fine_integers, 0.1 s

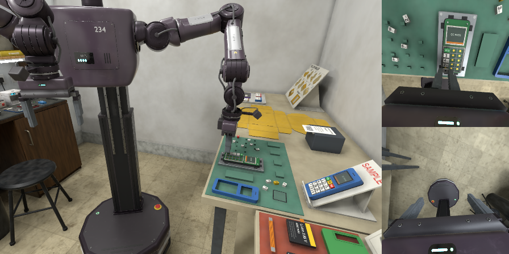R 370 -61 1058, 0 0 -100, 0 -100 0, 110. L 304 475 899, 0 0 -100, 90 -44 0, 13. Base. Camera 947 222 1276, -90 15 -40, 16 99 2
37035,-6091,105761,31395,-1,-21,11000,30415,47514,89854,26670,16604,-37,1326,0,0,0

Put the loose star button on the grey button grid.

37025,-6099,105759,31405,1,-5,11000,30400,47533,89711,26663,16601,-28,969,0,3,1
